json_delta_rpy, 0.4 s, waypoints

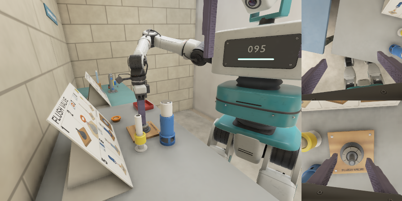R 349 -373 78, 0 0 -100, -54 -84 0, 72. L 437 49 371, 0 0 -100, 0 -100 0, 128. Camera 741 125 383, -64 -70 -33, -72 69 -6

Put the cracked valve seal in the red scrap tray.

{"right": {"position": {"x": -0.3, "y": -0.3, "z": -36.0}, "rotation": {"roll": -0.3, "pitch": 0.1, "yaw": 0.0}}, "left": {"position": {"x": 0.0, "y": -0.7, "z": -0.3}}}
